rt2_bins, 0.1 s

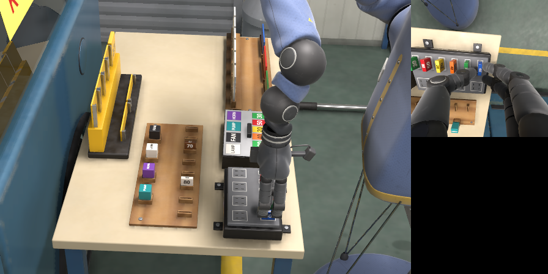R 401 376 83, 0 0 -100, -15 99 0, 12, tips 0 -18 175, 15 16 178, -15 16 178. Camera 387 1488 1067, 11 -80 -59, -99 -16 3

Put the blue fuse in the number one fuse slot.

0 140 123 131 128 128 128 233 128 128 128 128 128 128 128 128 128
